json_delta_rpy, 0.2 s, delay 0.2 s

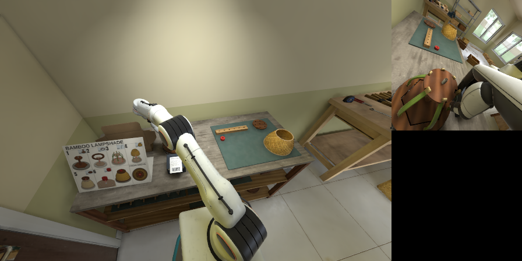R 640 194 132, -4 -3 -100, -49 -87 5, 6, tips 21 47 176, 22 86 179, 9 62 105, -14 57 94, -30 55 85. Base. Camera 22 142 822, 69 -14 -71, -19 -98 0

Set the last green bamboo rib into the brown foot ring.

{"arm": {"position": {"x": 1.0, "y": 2.2, "z": -0.4}, "rotation": {"roll": -1.5, "pitch": 0.0, "yaw": -0.3}}}
